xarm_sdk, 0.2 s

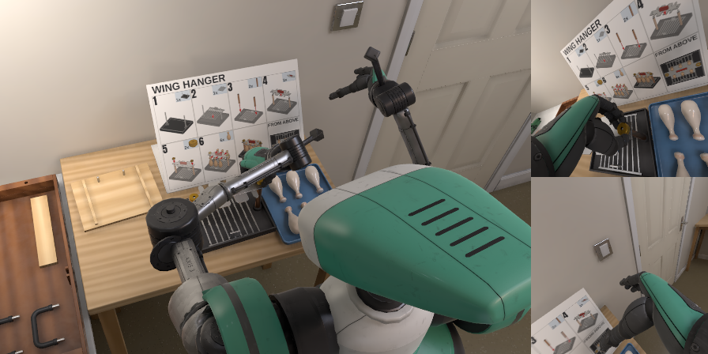R 595 -272 340, 66 40 -64, 51 -86 0, 96, tips 15 -12 123, 21 106 124, 4 106 125, -13 107 122, -28 104 102. L 536 -38 131, 0 0 -100, -91 -42 0, 15, tips 15 -31 124, 24 -63 126, 6 -60 125, -10 -40 64, -21 -40 58. Base. Camera -262 342 1166, 59 -29 -76, -36 -93 8
right.set_servo_cartesian([595.1, -272.1, 340.0, -179.7, -50.1, 30.7])
right.set_gripper_position(850)
right.move_thumb(15.0, -12.0, 123.1)
right.move_index(21.1, 105.7, 124.2)
right.move_middle(4.0, 106.3, 125.3)
right.move_ring(-12.5, 106.7, 121.6)
right.move_little(-28.1, 104.4, 102.2)
left.set_servo_cartesian([535.7, -37.8, 131.0, -179.8, -0.2, -65.4])
left.set_gripper_position(136)
left.move_thumb(14.9, -31.2, 124.2)
left.move_index(24.4, -63.1, 125.6)
left.move_middle(5.9, -60.0, 124.8)
left.move_ring(-9.8, -40.1, 63.8)
left.move_little(-20.9, -39.5, 57.6)
base.move(0.0, 0.0, 0.0)

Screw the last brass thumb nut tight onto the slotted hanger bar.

right.set_servo_cartesian([595.2, -272.1, 339.9, -179.7, -50.1, 30.7])
right.move_index(21.1, 105.6, 124.2)
right.move_ring(-12.6, 106.7, 121.6)
left.set_servo_cartesian([536.1, -37.7, 131.3, -179.8, -0.1, -69.1])
left.set_gripper_position(3)
left.move_thumb(17.0, -52.9, 116.4)
left.move_index(22.2, -50.1, 121.7)
left.move_middle(5.3, -51.3, 120.9)
left.move_ring(-9.8, -40.1, 60.8)
left.move_little(-20.4, -39.5, 56.0)
base.move(0.0, 0.1, 0.0)
